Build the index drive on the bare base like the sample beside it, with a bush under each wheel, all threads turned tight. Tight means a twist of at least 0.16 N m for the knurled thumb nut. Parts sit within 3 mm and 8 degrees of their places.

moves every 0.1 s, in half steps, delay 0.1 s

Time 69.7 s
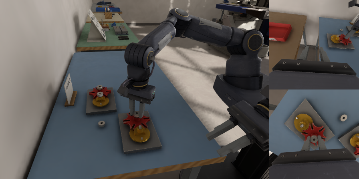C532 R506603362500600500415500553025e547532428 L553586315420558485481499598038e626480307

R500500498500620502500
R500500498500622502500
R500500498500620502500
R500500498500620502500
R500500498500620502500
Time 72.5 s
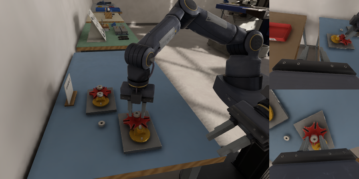C532 R506604362499600500600501494035e551522423 L553586315420558485481499598038e627480307

R502498500500380500500
R502500500500380500500
R502500500502382500500
R502498502502384500500
R502498500500400500500
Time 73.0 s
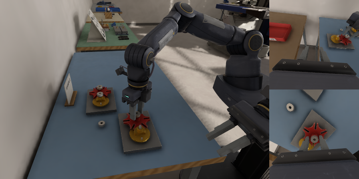C532 R506604362500600500552500585035e549527425 L553586315420558485481499598038e627480307

R502498500500424500500
R502498500500458500500
hold
hold
R504500503500502500479
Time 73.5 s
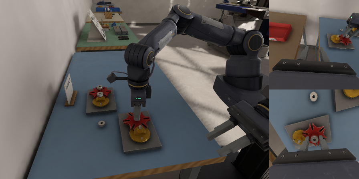C532 R506604362500600500497500600035e548529426 L553586315420558485481499598038e627480307

R504500503500508500500
R504498503500522500500
R502498502500534500500
R502498500500540502500
R502498502500542502500
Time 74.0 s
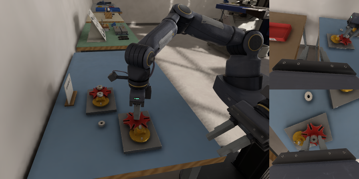C532 R506604362500600500515500599025e549528426 L553586315420558485481499598038e627480307

R502498502500544500500
R502498502500542500500
R502498502500542500500
R502498502500542500500
R502498502500544500500
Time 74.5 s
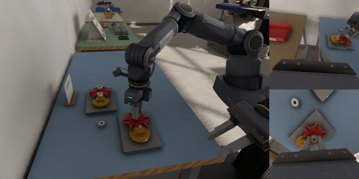C532 R506604362500600500549500587025e549526425 L553586315420558485481499598038e627480307

R502498502500540500500
R502498502500530500500
R502498500500492500500
hold
hold
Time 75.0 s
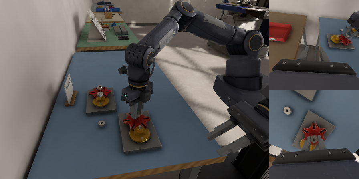C532 R506604362500600500566500575025e549526425 L553586315420558485481499598038e627480307

hold
hold
R502498502500496500514
hold
hold
hold
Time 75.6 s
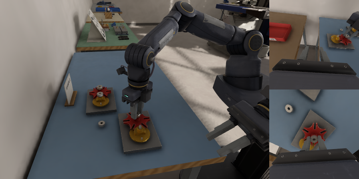C532 R506604362500600500564500576033e549526425 L553586315420558485481499598038e627480307

hold
hold
R500494500500498502500
R493482503503490505500
R483476505508478512500
R464484507512458521500
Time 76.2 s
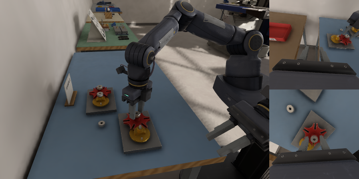C532 R505601363497600502560500580039e550524424 L553586315420558485481499598038e627480307

R449498508515442529500
R441508509513434535500
R439510508511432539500
R440510506504434540500
R443510501498434538500
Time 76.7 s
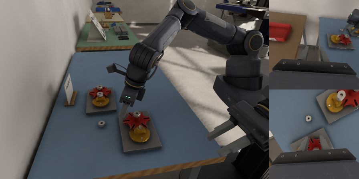C532 R492602364469595504514500599039e550523425 L553586315420558485481499598038e627480307

R443514501494432540500
R447512498491434537500
R452512496487440534500
R462512496484450527500
R474514499488464518500
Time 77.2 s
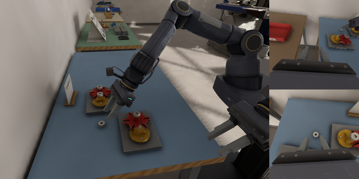C532 R477606364445579473455499589039e549526439 L553586315420558485481499598038e627480307

R486514499492478511500
R494506499
hold
hold
hold
